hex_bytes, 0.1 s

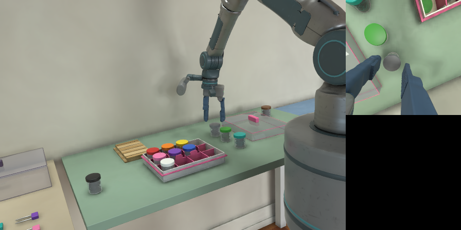R 111 403 1284, -12 99 3, -96 -12 25, 53. Base. Camera 482, -3 28 96, 100 10 0

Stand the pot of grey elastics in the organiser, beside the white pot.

80B80B806800800800687800800800
